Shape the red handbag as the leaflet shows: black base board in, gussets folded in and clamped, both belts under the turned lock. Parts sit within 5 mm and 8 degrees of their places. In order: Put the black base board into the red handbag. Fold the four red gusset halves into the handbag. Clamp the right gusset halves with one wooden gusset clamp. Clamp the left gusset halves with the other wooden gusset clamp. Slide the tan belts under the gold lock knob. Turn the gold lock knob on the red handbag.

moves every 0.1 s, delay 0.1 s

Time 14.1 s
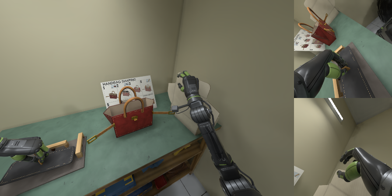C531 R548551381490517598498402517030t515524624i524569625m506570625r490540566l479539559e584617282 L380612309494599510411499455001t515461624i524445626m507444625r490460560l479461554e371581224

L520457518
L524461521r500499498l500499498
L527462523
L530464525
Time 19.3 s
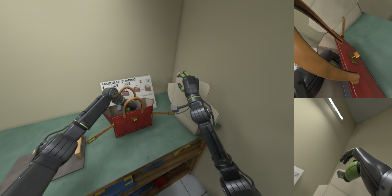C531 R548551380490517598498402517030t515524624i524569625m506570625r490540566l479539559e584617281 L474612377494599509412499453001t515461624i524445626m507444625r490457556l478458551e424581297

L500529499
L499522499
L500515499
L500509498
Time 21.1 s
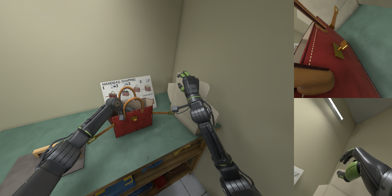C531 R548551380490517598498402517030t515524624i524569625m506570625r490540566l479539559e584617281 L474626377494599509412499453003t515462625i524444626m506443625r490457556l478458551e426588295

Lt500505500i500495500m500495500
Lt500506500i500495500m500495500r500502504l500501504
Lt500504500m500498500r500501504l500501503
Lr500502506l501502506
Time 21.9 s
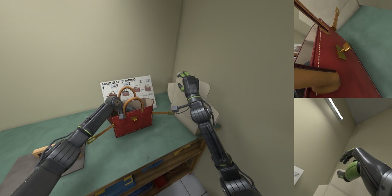C531 R548551380490517598498402517030t515524624i524569625m506570625r490540566l479539559e584617281 L475622377494599509412499453015t515468625i524438626m506438625r490459563l478460557e426587296

L499454498r500500502l501500501e497476508
L500451498l501500501
L499450498r500501501
L500450499r500501501
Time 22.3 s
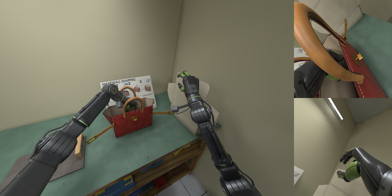C531 R548551380490517598498402517030t515524624i524569625m506570625r490540566l479539559e584617281 L474603377494599510412499453015t515468625i524438626m506438625r490459565l479461559e424578298

L500453499
L500461498
L499470498
L499484499
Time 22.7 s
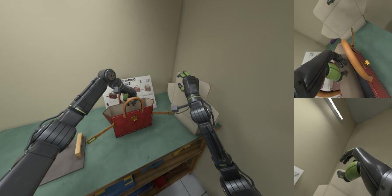C531 R548551380490517598498402517030t515524624i524569625m506570625r490540566l479539559e584617281 L474585377494599509412499453015t515468625i524438626m506438625r490460566l479461559e426567301

hold
hold
hold
R495503501495500500500t500512500i500489500m500488500 L487497492t501497499i499502499m500501499
R491509504490500499500 L473494486t501493498i499504499m500503499r500500499l500500499
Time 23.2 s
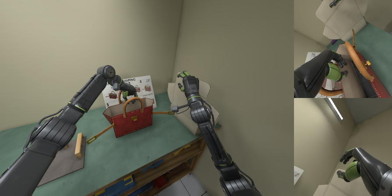C531 R548551380490517598498402517030t515524624i524569625m506570625r490540566l479539559e584617281 L474582377494599509412499453015t515468625i524438626m506438625r490460566l479461559e427565302

R487513506486500498500t500504499i499498499m500498499 L461493481t500498500i500501500m500501500r500499500l500501500
R485516507483500498500t501517494i498492497m500493496r500500498l500500499 L456492478t500496499i500502500m500501500r500500499
R485519507482500498500t500504499i499497500m500497499r499500500l501500500 L454492476502498497500t501493498i499503499m500503499r500500497l500500498e459509480
R485520508482500498500t502516495i499490498m500490497r500500498l500500499 L455493476504496494500t500500501i500502501m500503501r500500501l500500501
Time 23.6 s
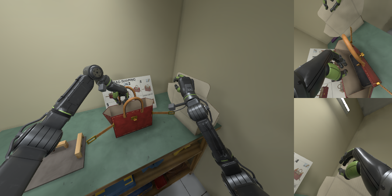C531 R543557383490536593496407536009t515537623i523560624m506560624r490540565l479539559e586612285 L460580370494599510412499453008t515464624i524441625m506440625r490459566l479461559e414568297

R484520508482501498500t503524488i498487495m499487494r500500497l500500497e496485517 L461496478505494491500t500501500i501500500m501500500r500500501l500500501
R483520508481501498500t499493503i501502501m500502502r500500501l500500501e492485518 L469498482506492489500t499504502m500500501r500500502
R484521509481500498500t499492503i501502501m500504503r500500501l500500501 L475502484507491488500
R484522509482500498500t499490504i501504502m501505503r500500503l500500502 L479505486508490487500
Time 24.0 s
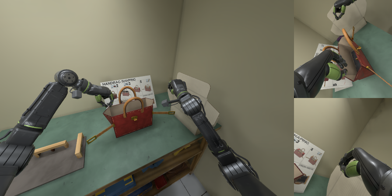C531 R537568387492560579494420560000t516546621i523555624m506552622r490540563l479539557e585606292 L444578361505598518417514446005t515463624i524443625m507442625r490460566l478461559e397576285

R484522509482500498500i500501501 L483508487508490487500i500500501
R484522509482500498500r500500501 L485512487507491487500
R484522510482500498500 L486516488507491487500
R484522510482500498500 L486520489508491487500
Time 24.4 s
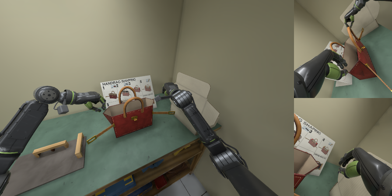C531 R530579390494580560492440579006t515536625i523557626m507557625r490540566l478539559e578601299 L436582356520593531431536438007t515464625i524442626m506442625r490460566l478461559e388587269

R485522510482500498500 L487523490508491488500
R485521510483500499500 L488524491508491489500
R488518509486501499500 L490521492506493490500
R492513506490501499500 L492516494504495493500
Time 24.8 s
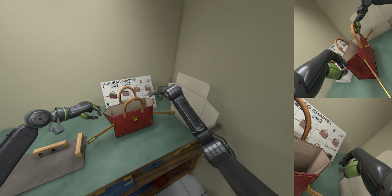C531 R523589394496593536491463593006t515536625i523557626m507557625r490540566l478539559e569595306 L431591353531584545448555435007t515464625i524442626m506442625r490460566l478461559e384598252

R496507503494500499500 L497508497502497496500
L500502498501499499500
hold
hold
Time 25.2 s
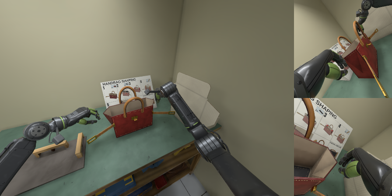C531 R520594396498596526491474596006t515536625i523557626m507557625r490540566l478539559e564592308 L429596352534579550455561435007t515464625i524442626m506442625r490460566l478461559e384602246

hold
L502499500
R502498499 L503499500
L503499500
R502498499
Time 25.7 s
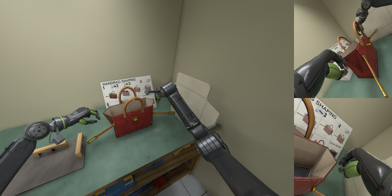C531 R520594396498596527491473596006t515536625i523557626m507557625r490540566l478539559e564592308 L429596352534580550455561434007t515464625i524442626m506442625r490460566l478461559e384602246

hold
hold
R494502493500499501500 L511497503500499500500
R487506488 L522496508
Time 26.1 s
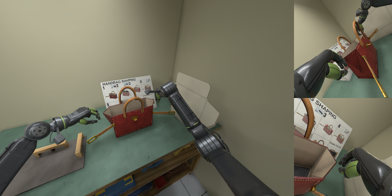C531 R520593396498596527491473596006t515536625i523557626m507557625r490540566l478539559e565592308 L429596352534580550455560434007t515464625i524442626m506442625r490460566l478461559e384602246

R483506487500498501500 L526496510500499500500
R483502489500497501500 L524498510
R481499490500496500500i500499499 L525499510
R481498489500496500500e498496502 L523498510
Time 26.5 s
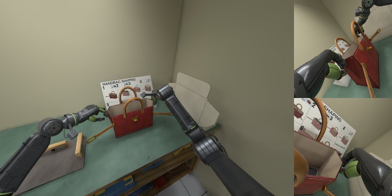C531 R513595391496596527488473595007t515536625i523559626m507557625r490540566l478539559e562595306 L439595357534580550456560434006t515464625i524443626m506443625r490460566l478461559e388603252

R481499490i500496499e502492504 L520499510i500499500
R484499492500498500500t502501500i500496499 L517499510
R490499496t503500500i500499500 L510499506
Rt502500500
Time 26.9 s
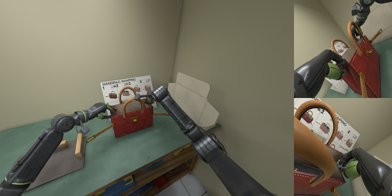C531 R505595388495596527484473595005t514537624i524556625m507557625r490540566l478539559e562593307 L447595362533580550456560434005t515464625i524445625m506443625r490460566l478461559e393605259

Ri500501500 Li500497501
R501499498t502498500
R502499498 L500498498t500505500i500491501m500495500
R509497500 L489493492t500515500i501481501m500485500
R517494502t501496501 L477486484i501478500
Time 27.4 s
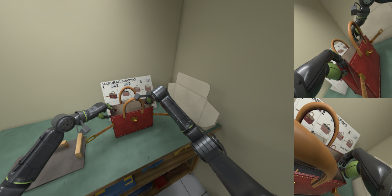C531 R505595388495596526484473595004t515538624i524557625m507557625r490540566l478539559e561593307 L447595361534580550456560434012t515467625i523439625m506439625r490460566l478461559e394605260

R523487504t500498500 L470477479499502503500i500489500
R525482504t499500500 L468471478499504507500i500499500
R526481502502497501500 L468474479499506512500i500504500
R526484499504494502500 L470484481498507516500
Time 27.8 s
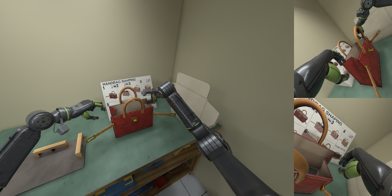C531 R515590390495596527483473595007t516536624i524557625m507557625r490540566l478539559e566591308 L433585353530582549449557435037t515479625i524425626m506428625r490460566l478461559e385598254

R524492495505492502500 L474498484498508517500
R520500491506491502500 L477509485498509517500
R517507488507491502500 L478518486498509517500
R515511486507490502500 L479523486498508517500
